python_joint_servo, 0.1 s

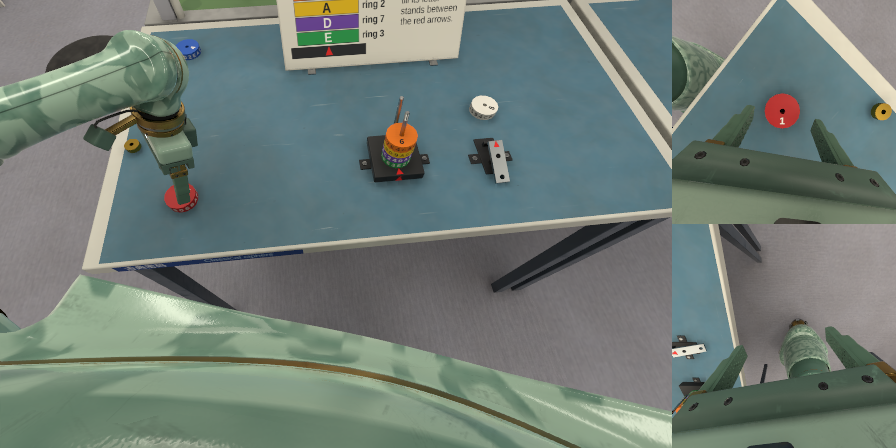R joints 130 92 -125 124 -127 108 -124, 340 -423 187, 0 0 -100, -84 -54 0, 110. L joints 48 59 -56 108 115 -133 -132, 374 366 60, -23 20 -95, 69 73 -1, 80. Torso joints 348. Base. Head 12 64. Camera 123 13 543, 42 9 -90, 22 -98 0
right.servo_j([2.260, 1.598, -2.184, 2.169, -2.208, 1.885, -2.168])
right.gripper.move(0.110)
left.servo_j([0.829, 1.036, -0.980, 1.890, 2.002, -2.326, -2.304])
left.gripper.move(0.080)
torso.move(0.348)
base.move(0.000, 0.000, 0.000)
head.move(0.217, 1.121)

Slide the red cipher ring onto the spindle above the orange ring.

right.servo_j([2.262, 1.599, -2.182, 2.169, -2.209, 1.888, -2.169])
left.servo_j([0.746, 1.014, -0.934, 1.864, 1.912, -2.282, -2.359])
